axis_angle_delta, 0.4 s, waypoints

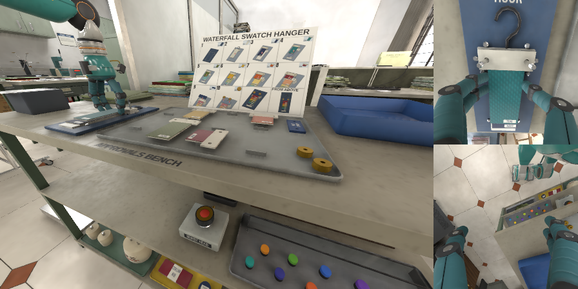R 286 -241 256, 0 -1 -100, 0 100 -1, 126, tips 0 -75 146, 12 74 147, -12 74 147. L 284 619 28, 0 0 -100, 34 -94 1, 53, tips 0 35 145, 12 -35 146, -12 -35 146. Base. Camera 161 61 137, 66 60 -45, 67 -74 0

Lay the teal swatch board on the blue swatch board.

right position: 0.0 0.0 0.0; index: 0.0 0.0 0.0
left position: 0.0 0.0 -0.1; gripper: 6.4; thumb: 0.0 0.5 0.0; index: 0.0 -0.9 0.1; middle: 0.0 -0.4 0.0
